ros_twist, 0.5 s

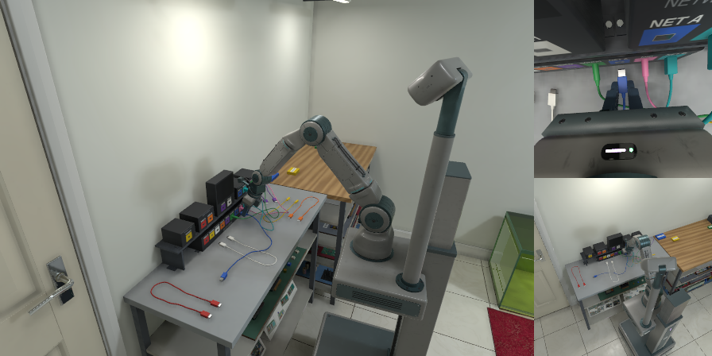R 647 -94 48, 40 -3 -91, -7 -100 0, 15. Base. Camera 65 1116 848, 33 -85 -42, -93 -36 0

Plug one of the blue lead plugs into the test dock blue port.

twist: {linear: {x: 0.012, y: 0.002, z: -0.001}, angular: {x: 0.02, y: 0.00, z: 0.00}}
gripper: {position: 0.000}
cmd_vel: {linear: {x: 0.000, y: 0.000}, angular: {z: 0.000}}
